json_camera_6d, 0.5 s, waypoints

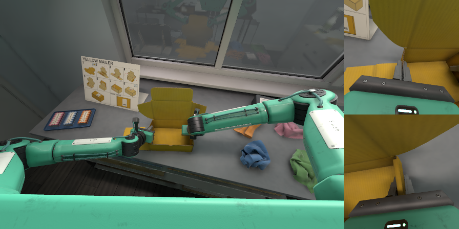R 105 110 759, 1 30 95, 100 2 -1, 16. L -123 74 742, 24 -27 93, 96 20 -19, 2. Base. Head 1 50. Camera 678, 0 -64 -77
{"right": {"position": [0.105, 0.110, 0.759], "rotation": [0.025, -0.955, 0.297, 1.000, 0.022, -0.014], "gripper": 0.016}, "left": {"position": [-0.123, 0.074, 0.742], "rotation": [0.136, -0.941, -0.311, 0.961, 0.202, -0.191], "gripper": 0.002}, "base": [0.000, 0.000, 0.000], "head": [0.017, 0.874]}

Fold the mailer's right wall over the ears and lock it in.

{"right": {"position": [0.105, 0.112, 0.758], "rotation": [0.022, -0.969, 0.248, 1.000, 0.018, -0.018], "gripper": 0.033}, "left": {"position": [-0.125, 0.076, 0.748], "rotation": [0.135, -0.939, -0.315, 0.963, 0.199, -0.181], "gripper": 0.000}, "base": [0.000, 0.000, 0.000], "head": [0.018, 0.874]}
